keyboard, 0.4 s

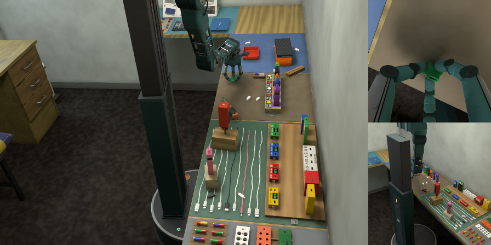R 157 1116 1821, 0 100 0, -11 0 -99, 21, tips 0 -17 152, 16 9 152, -18 11 152. Base. Camera 1148, -6 61 79, 99 10 0

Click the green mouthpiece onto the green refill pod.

> d58 r46 s7 e1 x15
